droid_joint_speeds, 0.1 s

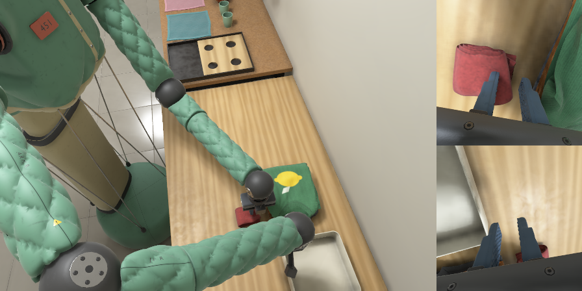R joints 76 39 -112 76 89 -67 -75, 820 -328 119, -16 -7 -99, -90 -40 17, 24. L joints 27 -8 -39 68 11 -93 152, 740 -172 42, 0 0 -100, 92 39 0, 28. Torso joints 931. Base. Camera 761 -579 1073, -18 53 -83, 97 23 -6

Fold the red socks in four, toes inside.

[0.00, 0.00, 0.00, 0.00, 0.00, 0.00, 0.00, 0.79, -0.01, 0.00, 0.01, 0.12, -0.01, -0.12, 0.01, 0.74, 0.000, 0.000, 0.000, 0.00]
